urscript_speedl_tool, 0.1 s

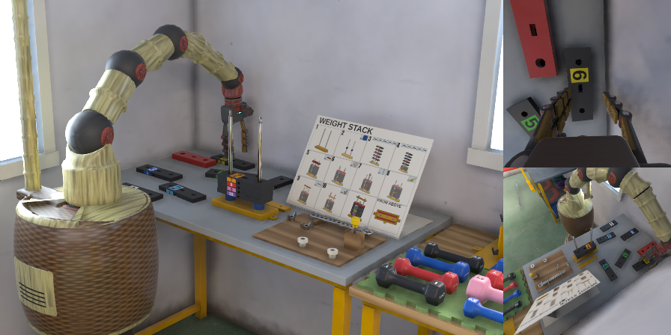R -47 788 2674, 7 100 7, 68 -10 72, 67. Base. Camera 1562, 0 30 95, 100 -1 0

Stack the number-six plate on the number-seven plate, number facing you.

speedl(in_tool([0.008, -0.027, 0.013, 0.00, 0.00, 0.00]), a=5)
rq_move(125)
set_base([0.000, 0.000, 0.00])
